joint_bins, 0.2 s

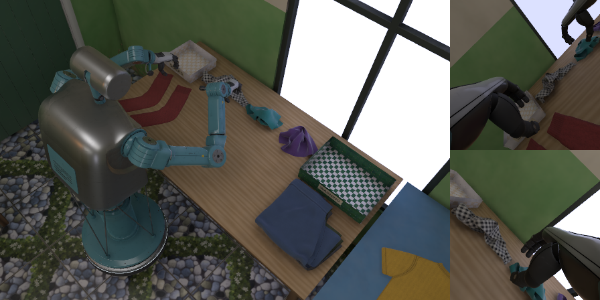R joints 63 26 -37 98 25 -80 33, 658 -173 144, 22 2 -98, 97 10 22, 45, tips 15 17 124, 21 77 125, 4 77 125. L joints 59 29 -39 125 25 -96 43, 553 129 182, 26 -4 -97, -95 17 -26, 45, tips 15 -17 124, 21 -77 125, 4 -77 125. Torso joints 222. Base. Camera -350 -991 1538, 44 37 -82, 67 -74 3

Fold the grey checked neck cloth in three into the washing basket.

133 118 125 98 123 143 124 120 128 128 128 128 128 128 128 128 128 128 128 128 128 128 128 128 118 128 128 128 128 128 128 128 128 128 128 128 128 128
